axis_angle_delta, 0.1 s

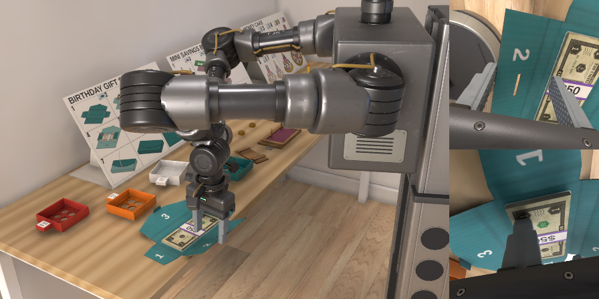R 452 37 22, 19 39 -90, -90 44 -1, 0. L 396 147 43, 6 -2 -100, 90 -44 6, 64. Base. Camera 147 1102 736, 19 -88 -43, -98 -19 -4

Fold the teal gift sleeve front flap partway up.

right position: 0.0 0.0 -0.9; rotation: -0.71 0.70 0.08 0.6
left position: 0.9 -0.4 1.3; rotation: 0.50 0.86 0.01 1.5; gripper: 6.4
base: 0.0 0.0 0.0
